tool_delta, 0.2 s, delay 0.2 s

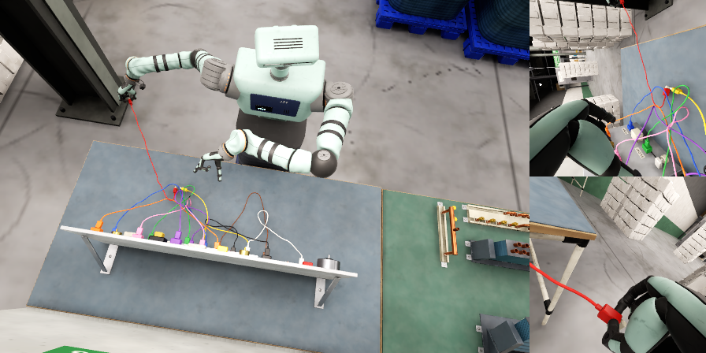R -594 1267 862, 5 99 -15, -95 0 -32, 2, tips 15 28 91, 16 48 92, 5 38 53. L -154 1039 393, -23 71 -67, 95 0 -32, 60, tips 13 10 103, 13 -89 104, 5 -37 62. Base. Camera 1290, 6 93 35, 100 -6 0

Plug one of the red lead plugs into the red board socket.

R490498498500500501498t503525481i506475476m500500500 L500500500500500500501t500500501i500500500m500500500 B500500500
